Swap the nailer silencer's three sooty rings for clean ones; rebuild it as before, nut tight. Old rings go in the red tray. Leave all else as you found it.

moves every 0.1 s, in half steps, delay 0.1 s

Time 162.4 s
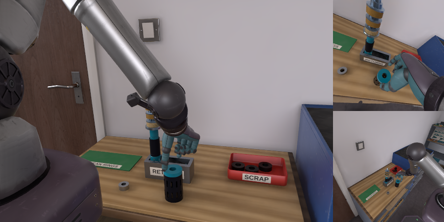C517 R500583411482598510552500586042t515508625i515586625m506543574r490540566l479539560e447462388

hold
hold
R500520498
R502542496
R502558496502498498500
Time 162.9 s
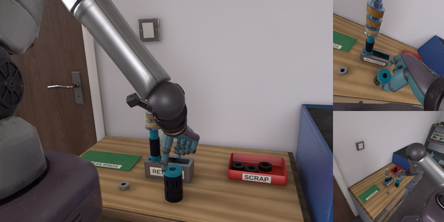C517 R500585411482598510551501586042t515508625i515586625m506543574r490540566l479539560e448464390

R502554498
R500536498
R500518498500500500500
hold
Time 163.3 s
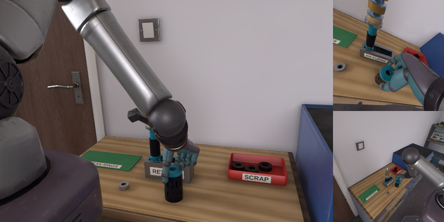C517 R500592411482598511551499586042t515508625i515586625m506543574r490540566l479539560e449471393

Rt500504500i500495500
hold
Ri500495500
Rt500503500i500495500
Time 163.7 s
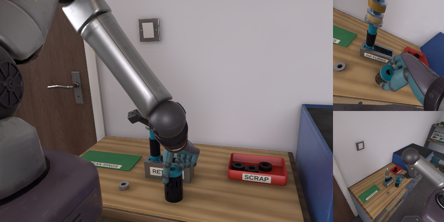C517 R500593411482598511551500586037t515511625i515581625m506543574r490540566l479539560e449472394

Ri500495500
Rt500503500i500495500
Rt500503500i500495500
Rt500502500i500497500
Rt500508499i501493499m500500498r500500498l500500498
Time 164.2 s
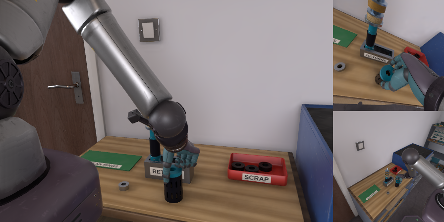C517 R500593411482598511551500586032t515513625i515576626m506543574r490540566l479539560e449472394

Rt501513498i502488498m500500497r500500497
Rt501514498i502486497m500500497r500500497l501500497
Rt501516498i501484497m500500497r500500497
Rm500500497r500500497l501501497
Rm500500497r500500497
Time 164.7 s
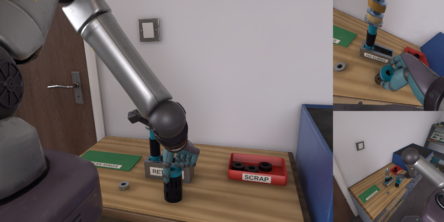C517 R500593411482598511551500586030t515514624i515575625m506543571r490540563l479539557e449472394

Rm500500497r500500497l500500498
Rm500500497r500501497l500500498
hold
R500486498m500500497r500501498l500501498
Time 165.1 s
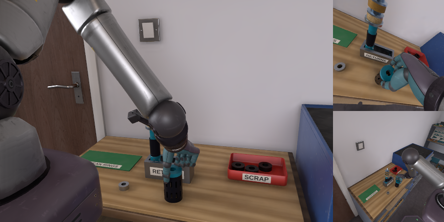C517 R500593411482598511551500586030t515514624i515575625m506544567r490540559l479540554e449472394

R500460498
R500426498
R500392500m500501499r499501499l500501499
R498370504
